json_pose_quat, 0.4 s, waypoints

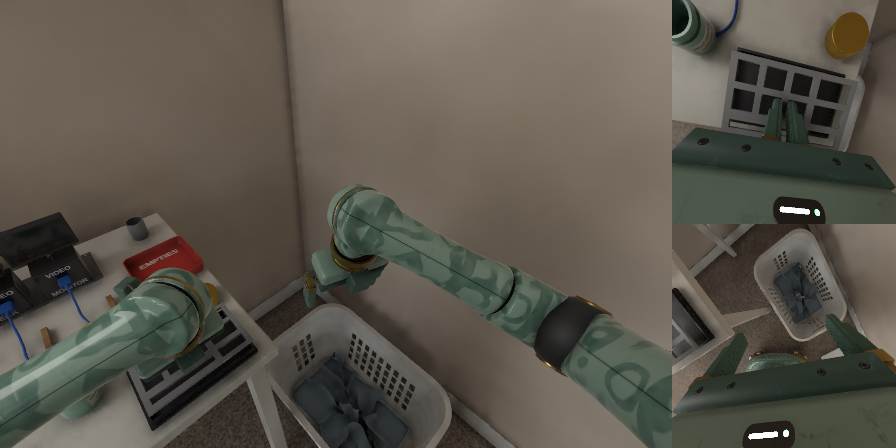R 545 -123 94, 27 6 -96, 18 -98 0, 110. L 505 146 62, 34 20 -92, 49 -87 -1, 8. Base. Camera 185 -21 541, 76 -19 -62, -25 -97 0
{"right": {"position": [0.545, -0.123, 0.094], "rotation": [0.015, -0.986, -0.091, -0.141], "gripper": 0.110}, "left": {"position": [0.505, 0.146, 0.062], "rotation": [0.054, -0.947, -0.248, -0.196], "gripper": 0.008}, "base": [0.000, 0.000, 0.000]}

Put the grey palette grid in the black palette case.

{"left": {"position": [0.507, 0.148, 0.058], "rotation": [0.054, -0.947, -0.243, -0.202], "gripper": 0.000}}
